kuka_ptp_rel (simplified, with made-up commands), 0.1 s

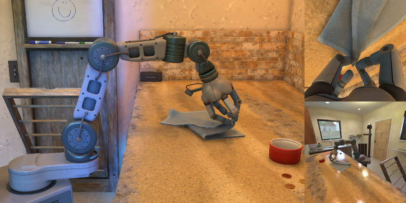R joints 34 6 11 85 -2 57 -9, 578 -405 1130, 36 -28 -89, 79 -42 46, 2, tips 0 -8 156, 20 0 125, 0 13 157, -20 0 125. Torso joints 591. Camera -441 -1071 1526, 67 69 -27, 71 -70 0

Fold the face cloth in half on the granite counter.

PTP_REL {A1 -0.14, A2 0.10, A3 0.21, A4 1.87, A5 0.10, A6 -2.61, A7 -0.17}
GRIP(0.0)
